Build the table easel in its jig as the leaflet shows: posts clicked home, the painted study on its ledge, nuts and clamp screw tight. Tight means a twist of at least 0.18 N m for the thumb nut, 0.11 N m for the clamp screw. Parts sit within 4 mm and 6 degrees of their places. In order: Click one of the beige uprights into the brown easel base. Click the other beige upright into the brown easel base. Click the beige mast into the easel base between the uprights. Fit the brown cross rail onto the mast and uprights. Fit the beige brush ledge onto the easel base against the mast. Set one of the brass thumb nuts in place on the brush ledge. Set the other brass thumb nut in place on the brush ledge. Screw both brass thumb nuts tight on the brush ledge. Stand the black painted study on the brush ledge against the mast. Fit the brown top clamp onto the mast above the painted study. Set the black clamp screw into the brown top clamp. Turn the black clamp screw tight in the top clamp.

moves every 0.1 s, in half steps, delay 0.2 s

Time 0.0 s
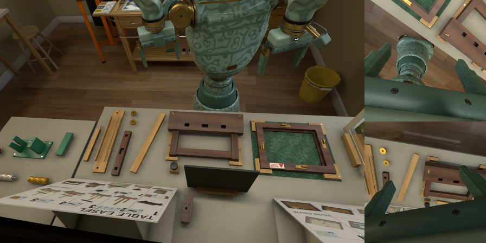C554 R470612400500600499596500527110e430547460 L565609376500600500404500472110e617568425

hold
L505502507
L515508515
R500498502 L532516528498500500500
L547524544496500503500
L560528557
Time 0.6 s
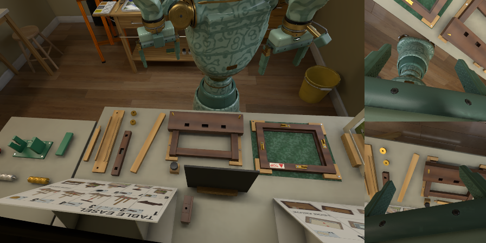C554 R470612399500600499596500527110e430547459 L567611378500600500404500472110e619568425

L568532566
L571534571500498500500
L572534575
L572532575e584526554
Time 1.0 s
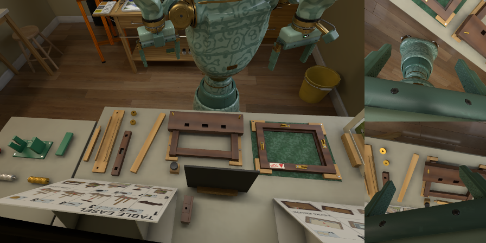C554 R470612400500600499596500527110e430547460 L581618392498600497404498472110e641571434

L572532575
L572532575
L573534579504502499500
L575534581
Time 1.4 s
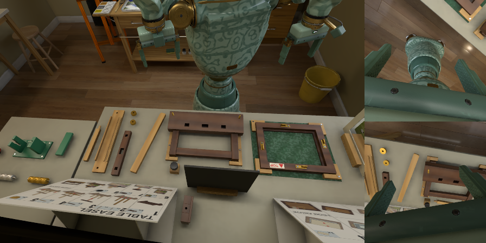C554 R470612400500600499596500527110e430547460 L596625407498600497404497471110e659577447

L575536581504500497500
L575536579504500497500
L570534574
L557526560504500499500
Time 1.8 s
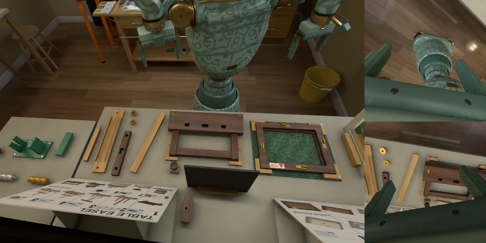C554 R470612400500600499596500527110e430547459 L610631422499600498404498472110e669582460

L542520545
L524512526
hold
hold
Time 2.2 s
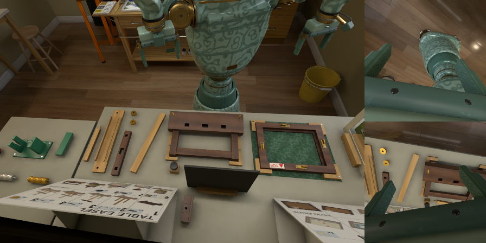C554 R470612400500600499596500527110e430546460 L620637433499600499404499472110e677588477

L500498500
R500500498
R498498492497498496500
R496494482495492493500
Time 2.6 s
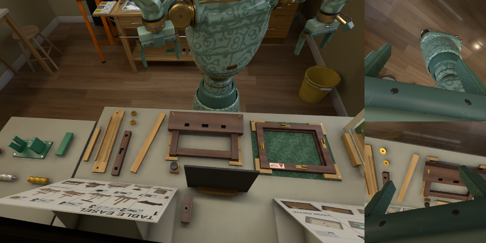C554 R470612400500600499596500527110e430546459 L621637434499600500404499472110e677589479

R492490469492488489500
R487488456487484486500
R484486442482480483500
R480486431480476480500e451570471
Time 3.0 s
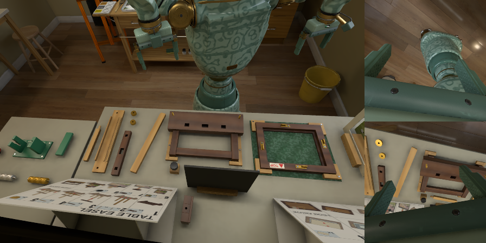C554 R469611395506600495594496533110e427549458 L621637434499600500404499472110e677589479

R474490424477474478500e450584463
R469496416475472478500e451594459
R468504411473472477500e460602451
R467516407473472479500e468610443
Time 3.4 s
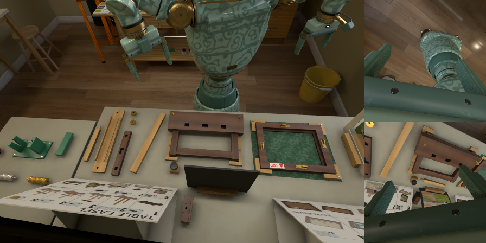C554 R464608380523596483586489550110e418563453 L621637434499600500404499472110e677589479

R471530404473472479500e480614439
R476542401474472481500e494618428
R489556402476472482500
R504568405479472486500
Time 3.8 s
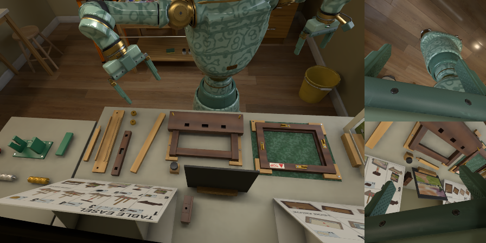C554 R457613361542587473571487569110e411585442 L621637434499600500404499472110e677589479

R519578411481472487500
R534584418484470489500e548596425
R549586429484470493500
R563584438487472495500
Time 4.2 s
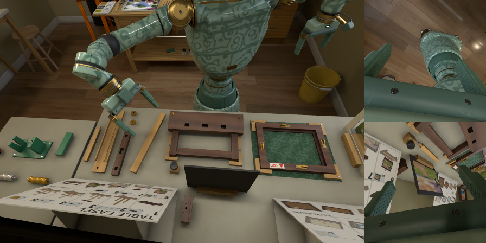C554 R458627342557577472553490584110e415610425 L621637434499600500404499472110e677589479

R571578449489472494500
R573572459491474496500
R571562469491476498500
R565550479494480499500
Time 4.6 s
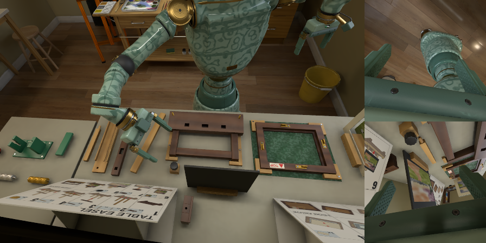C554 R471645330566572479534496594110e428625411 L621637434499600500404499472110e677589479

R555538487494484499500
R541526492496488501500
R525514495498492500500
R510504498
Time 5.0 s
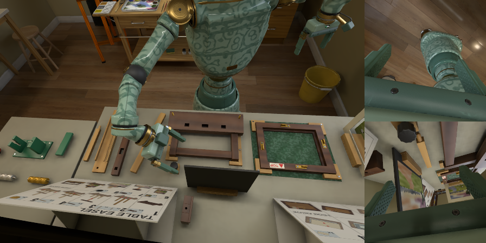C554 R484656325569571487519499598110e440632403 L621637434499600500404499472110e677589479

R502502502
hold
hold
hold
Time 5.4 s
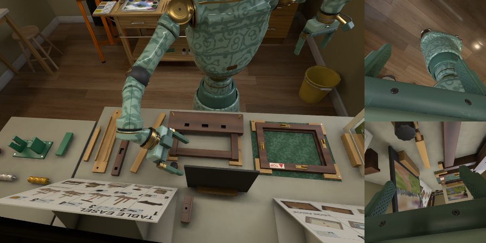C554 R486656325569571487518500598110e442633402 L621637434499600500404499472110e677589479

hold
hold
R498498502
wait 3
R516516501500498498460
R535532499500498498460
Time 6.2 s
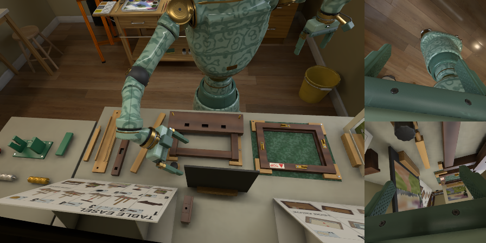C554 R486656325569571487518500598110e441633402 L621637434499600500404499472110e677589479

R544542493500500500460
R541538490498502500460
R525524495500502500461
R508508498500500500500
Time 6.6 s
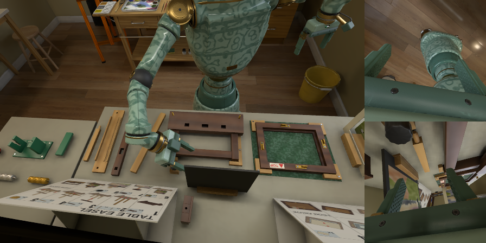C554 R492663324570571488518500598056e445636402 L621637434499600500404499472110e677589479

hold
hold
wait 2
R506510501500502500500
R516522497
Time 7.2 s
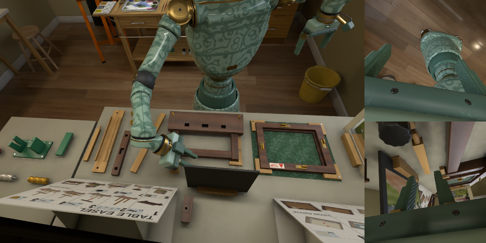C554 R494665323570571488518500598031e447637401 L621637434499600500404499472110e677589479

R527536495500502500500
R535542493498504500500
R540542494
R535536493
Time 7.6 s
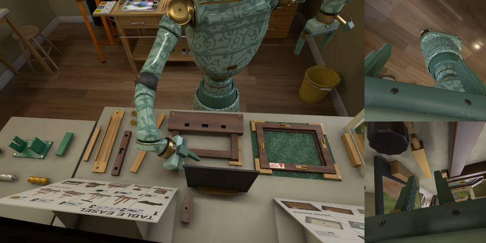C554 R498671322570571487519500598031e449639401 L621637434499600500404499472110e677589479

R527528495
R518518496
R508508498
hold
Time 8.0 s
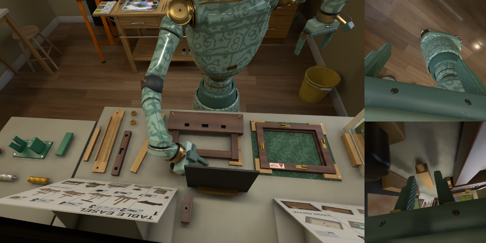C554 R505678321569571486520500598031e454643400 L621637434499600500404499472110e677589479

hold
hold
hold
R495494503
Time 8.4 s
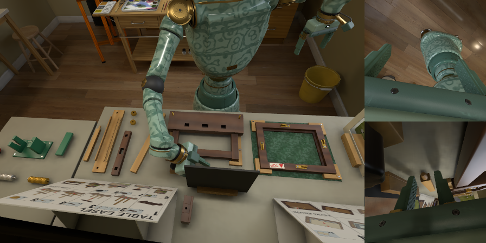C554 R506679321569571485520500598031e455643400 L621637434499600500404499472110e677589479

R487486505
R475474507
R467464509502502502500
R464450511503504504500
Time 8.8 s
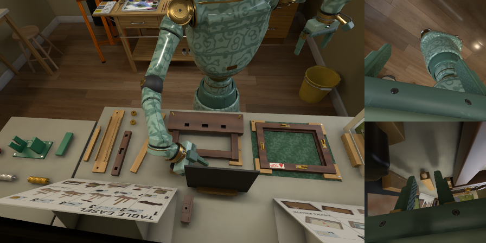C554 R504677321569571485520500598031e454643400 L621637434499600500404499472110e677589479

R471440516503508505509
R482428524504512509500
R494418530504516511500
R505410536504518511500
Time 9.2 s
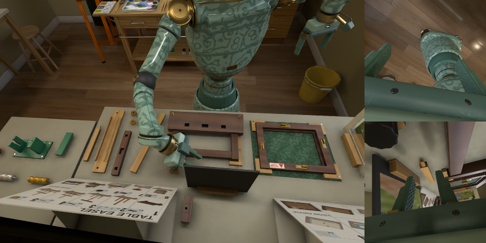C554 R497666324566573484524499597040e447639402 L621637434499600500404499472110e677589479

R514410538504518511500
R520414539504518509500e481462498
R521422535504518509500
R518440527502514508500
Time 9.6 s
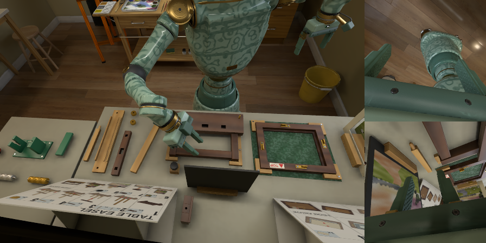C554 R499648331557579478537499593040e438631404 L621637434499600500404499472110e677589479

R512462518501510504500
R506482509
hold
hold
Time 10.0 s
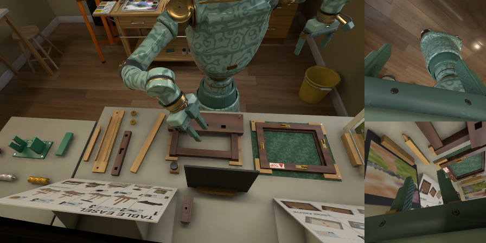C554 R502638336551582473546500589040e437625403 L621637434499600500404499472110e677589479

R500500500500500500500
B500499501
B502490509
B506476523
B511463537
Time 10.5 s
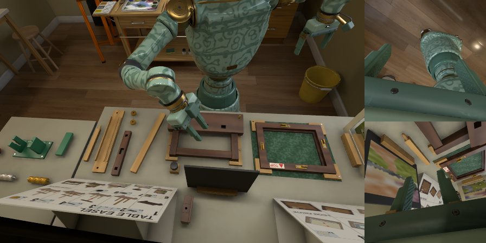C554 R502637336551582473546500589040e436625403 L621637434499600500404499472110e677589479

B512457541
B510462536
B506475524
hold
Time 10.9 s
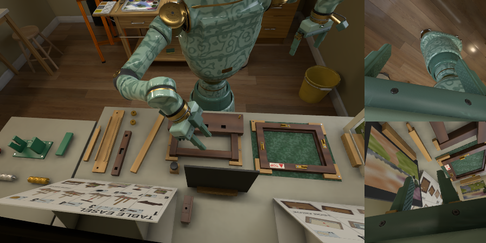C554 R505638326553582478538500592040e434625387 L614637434499600500407499463110e666589484

hold
hold
hold
hold
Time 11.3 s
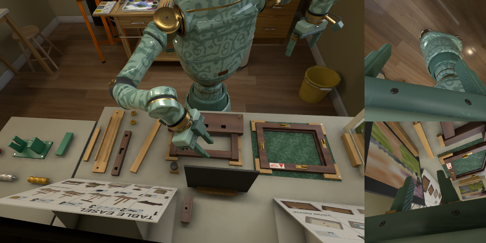C554 R507637322554582480534500594040e433625380 L612637434499600500409499460110e661589487

hold
hold
R501516504
R500536508498502500500
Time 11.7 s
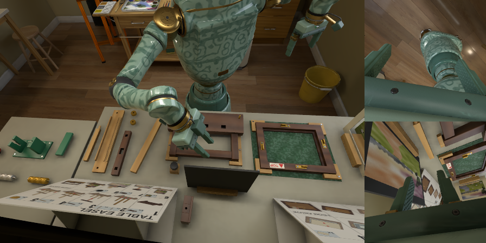C554 R506637322554582480534500594040e433625380 L611637434499600500409499460110e661589486

R500562512496504503500
R500580512
R501590504
R501584496502498498500
